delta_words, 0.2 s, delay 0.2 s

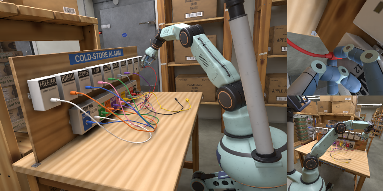R -6 151 1406, -53 82 21, -76 -57 30, 17, tips 0 28 101, 11 0 142, -11 0 142. Base. Camera 371, -2 26 97, 100 8 0

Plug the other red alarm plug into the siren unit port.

R left 4 up 1 tipaway 0 close 15t500500500i482499490m519499490 B500500500
